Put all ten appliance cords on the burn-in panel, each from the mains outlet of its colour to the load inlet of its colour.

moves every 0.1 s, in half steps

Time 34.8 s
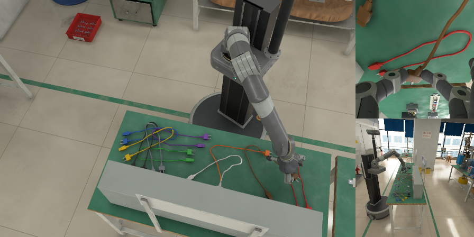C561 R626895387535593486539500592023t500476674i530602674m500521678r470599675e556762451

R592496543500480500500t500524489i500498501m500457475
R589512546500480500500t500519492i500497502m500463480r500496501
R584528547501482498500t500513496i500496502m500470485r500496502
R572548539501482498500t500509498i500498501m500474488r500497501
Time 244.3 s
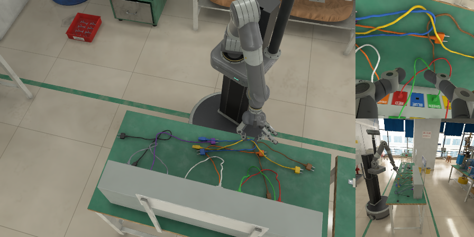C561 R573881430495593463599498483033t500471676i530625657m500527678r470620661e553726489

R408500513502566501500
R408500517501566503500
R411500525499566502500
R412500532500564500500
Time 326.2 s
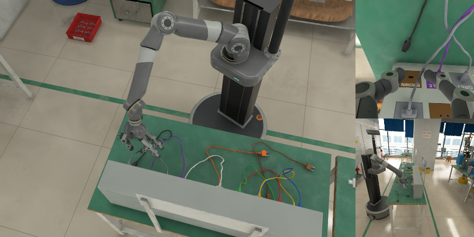C561 R427884420492593463597499475033t500471676i530625657m500527678r470625657e471773524

R479590508499506502500e479554487
R493592491500506500500e483558473
R493584480e487556464
R496568479501502503500e493546466
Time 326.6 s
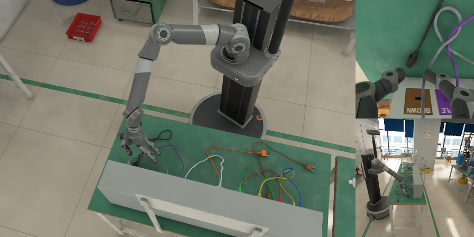C561 R423903419491593463596499472032t500471676i530625657m500526678r470625657e467785519

R497548481501502503500
R499528491
Rm500502501
Rm500503501
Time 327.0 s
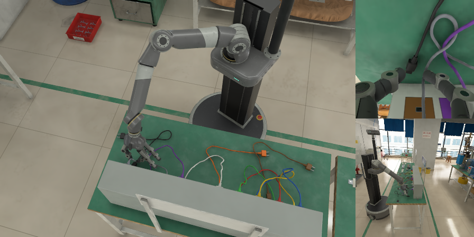C561 R423909417490592463596499471031t500471676i530625657m500525677r470625657e466790516

hold
R500504500
R490498513m500503502
R478490526
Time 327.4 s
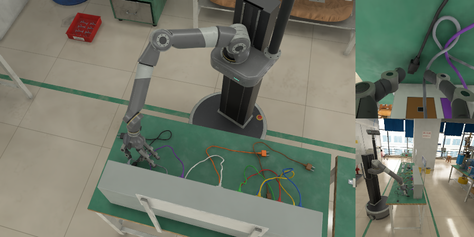C561 R421909419489592463596500471033t500471676i530625657m500528678r470625657e466790517

R472488531
R470492531
R481496518
Rm500499500
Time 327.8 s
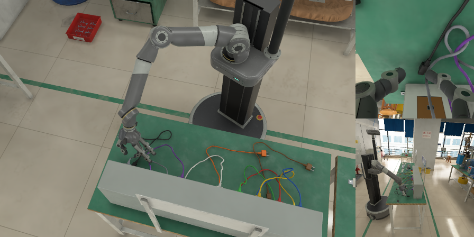C561 R416907424490592463596499471036t500471676i530625657m500530679r470625657e465790522

Rm500498500
Rm500497499
R499500502
R500488515m500496499
R503476529
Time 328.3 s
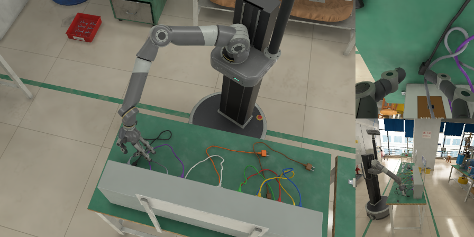C561 R416905426489592463596500471034t500471676i530625657m500528678r470625657e465789523

R504470536
R503470534m500497500
R502480520
hold
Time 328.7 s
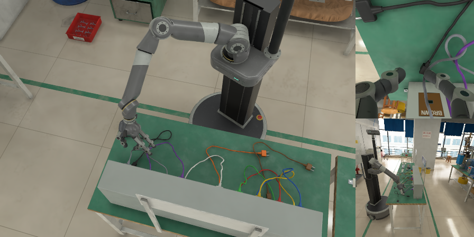C561 R417900432489592463596500471033t500471676i530625657m500527679r470625657e466783529

hold
hold
Rm500498499
R502498501
R516488504
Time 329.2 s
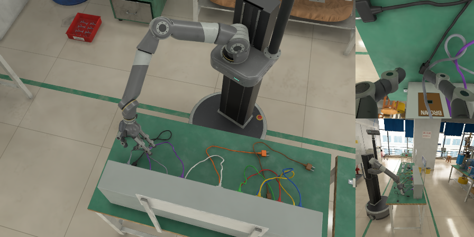C561 R417900432489593464596500471032t500471676i530625657m500526678r470625657e466783529

R530476511
R538468518
R536464522
R530466521
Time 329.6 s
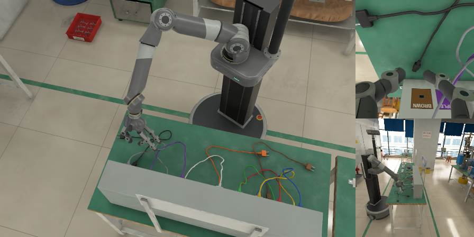C561 R425893436489592464596500471031t500471676i530625657m500525678r470625657e470774532

R523470518m500501500
R515482511
hold
hold
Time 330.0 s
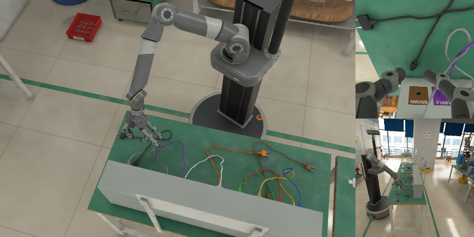C561 R427889438489593464596500471032t500471676i530625657m500526678r470625657e472769535

Rm500501500
hold
hold
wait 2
R483516495
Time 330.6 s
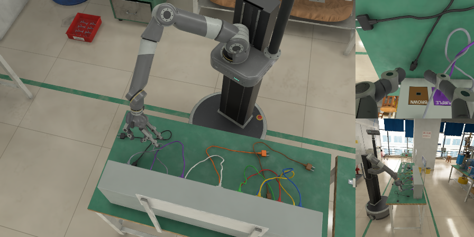C561 R427889438489593464596500471033t500471676i530625657m500527678r470625657e472769535

R466532488
R460540481501498498500
R464540478
R471544477500498500500
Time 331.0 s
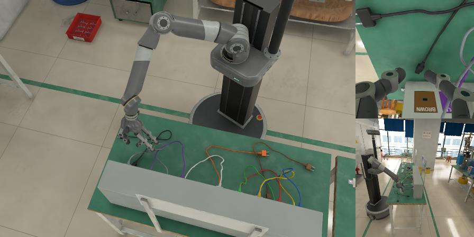C561 R419897434491593464596499472033t500471676i530625657m500527678r470625657e467780531

R480548474
R490548467500498500500
R500544463e492542468
R515534461501498503500e497528471
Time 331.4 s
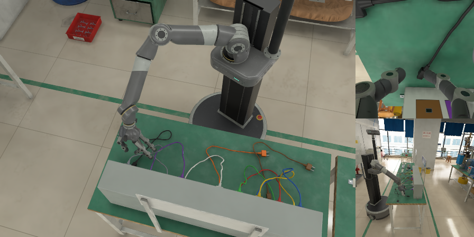C561 R417908427492593464596498474033t500471676i530625657m500527678r470625657e465791524

R527522457e502512464
R525514456500498500500e504508460
R515508461e503510467
R506504476
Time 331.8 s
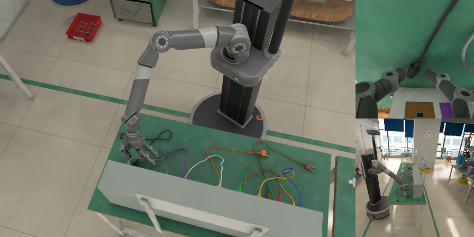C561 R422912418492593464597498475033t500471676i530625657m500527678r470625657e465794516

hold
hold
R500500500
R499504497
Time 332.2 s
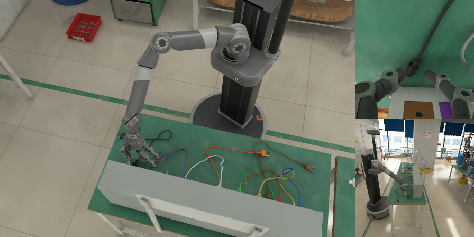C561 R422912417492593464597498475033t500471676i530625657m500527678r470625657e465794516

R498514490501504503500
R496526483501506503500
R495530485501506503500
R496528494
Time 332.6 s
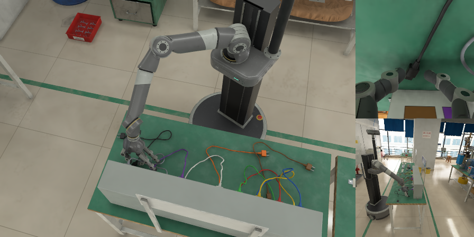C561 R421916415491593465596499472033t500471676i530625657m500527678r470626656e466797512

R498518499
Rr500498502
Rr500497503
Rr500496504
Rt500504500m500496500r500496503
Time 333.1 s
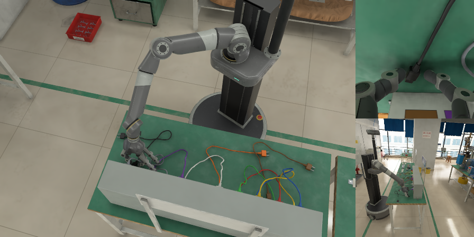C561 R421918414491593464596499472033t500471676i530625657m500527678r470627654e465798512

Rt500505500r500497503
Rm500496500
Rt500505500m500496500
Rt500505500m500496500r500499501
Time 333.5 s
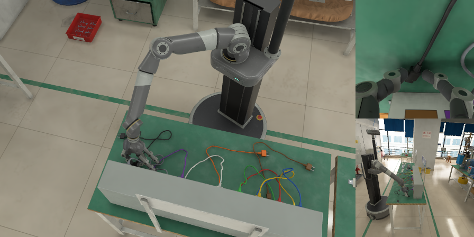C561 R421918414491593464596499472024t500476676i530625657m500523678r470626656e465798512

Rt500505500m500496500
R501506498502500501500t500506498i500499501m500490497r500498502
Rt500521491i500494505m500468485r500495505
R500506500t500533483i500493506m500452471r500491508
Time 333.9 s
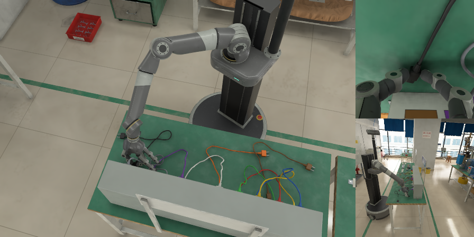C561 R421918414491593464596499472018t500478676i530624658m500519677r470626656e465799512

Rt500537480i500493506m500449466r500491508
R501502503i500492506r500491507
R502492512t500535481i500492506r500490508
R501478522i500492506
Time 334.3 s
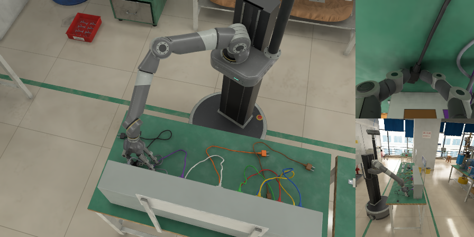C561 R421917415492593464596498472016t500480675i530615665m500519677r470619662e465798513

R497460538501504503500i500492505r500492506
R492448551501506503500i500492505r500492506
R489448567501508503500i500492505r500492505
R494454582500508500500i500492505r500492505
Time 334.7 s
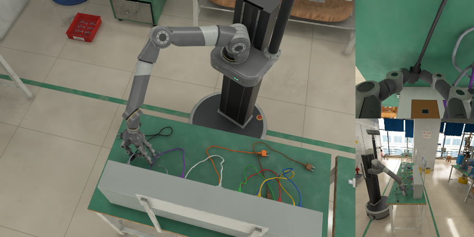C561 R420907426489593465595500468016t500480675i530606671m500519677r470610668e466786521

R513458586501496498500t500533483i500492505m500452470r500493505
R536460585501484498500t500528486i500494503m500458476r500492505e512458590
R549460579500480500500t500530485m500456474r500495503e516460589
R552460576500480500500t500533482m500451469r500501499
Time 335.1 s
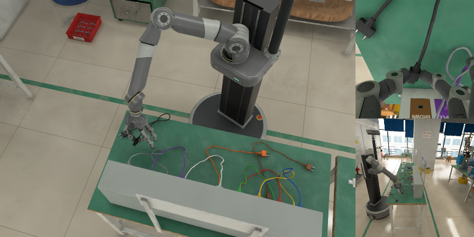C561 R426898444491593464597500476016t500480675i530598675m500519677r470601674e469775539

R558460573501478498500t500535481i500498500m500449467r500501499
R565462567501478498500i500498501
R574462555501478498500i500497501r500498501
R583464544501480498500r500497501
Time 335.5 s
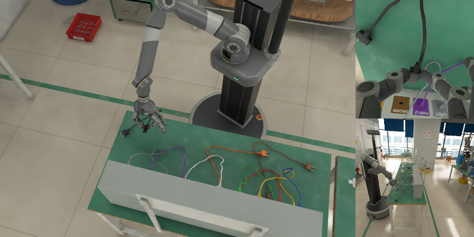C561 R440890459497593463600500491016t500480675i530596676m500519677r470602673e476765555

R590468529501482498500
R595470516501484498500r500497501
R597474502501486498500r500496502
R598478489501486498500
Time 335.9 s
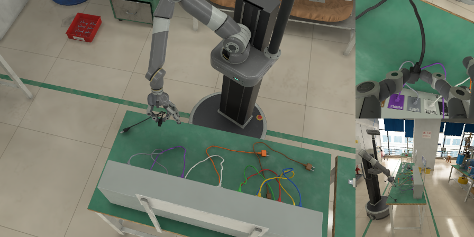C561 R461883463501593463600500503016t500480675i530594677m500519677r470598675e484755560

R597482480501486498500e519470486
R597484476501486498500t500533483m500452470r500497501
R597484476501488498500t500528486i500497501m500458476r500496501
R596484473501488498500t500523489i500494502m500465482r500495502
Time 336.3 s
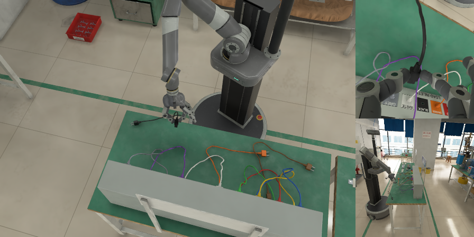C561 R483879459505593464599500513016t500480675i530593677m500519677r470593677e489747554

R591486475501488498500t500518493m500472488r500495502
R584486477498488499500i500499500r500499501
R568488483498490499500i500503499r500502499
R550492489501494498500i500504499m500472487
